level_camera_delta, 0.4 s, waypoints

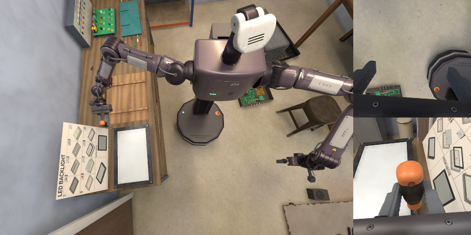R -484 947 251, 8 49 -87, -100 0 -10, 32. L 641 1007 20, 0 100 0, -100 0 4, 110. Base. Camera 1903, -3 96 29, 100 3 0

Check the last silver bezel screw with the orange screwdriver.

R500505500502532499468 L499499500500500500500 B499499500
